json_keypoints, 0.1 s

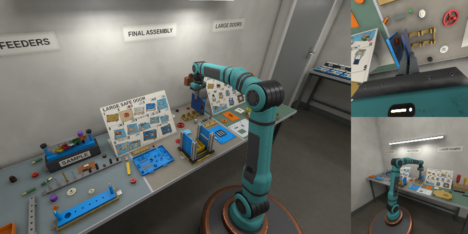R 679 -292 161, 1 0 -100, 23 97 1, 4. Base. Camera 13 672 771, 56 -61 -56, -73 -68 1
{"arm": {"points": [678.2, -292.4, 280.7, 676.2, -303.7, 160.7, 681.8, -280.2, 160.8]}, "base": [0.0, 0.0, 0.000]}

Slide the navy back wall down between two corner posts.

{"arm": {"points": [673.6, -283.1, 335.1, 672.2, -292.8, 215.1, 676.0, -273.1, 215.1]}}
